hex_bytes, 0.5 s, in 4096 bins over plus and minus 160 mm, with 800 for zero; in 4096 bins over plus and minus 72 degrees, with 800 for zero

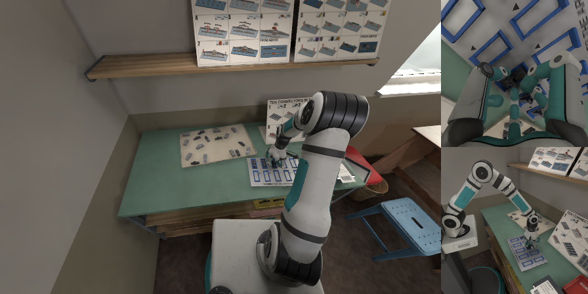R 333 764 518, 3 100 -4, -100 3 -1, 34, tips 0 -25 146, 25 -8 108, 14 20 147, -15 20 147, -25 -9 108. Base. Camera 794, 0 77 64, 100 0 0

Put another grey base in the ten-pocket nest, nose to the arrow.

7738A16497F87FC793C9F800800800800800800800800800800800800800800800800800800
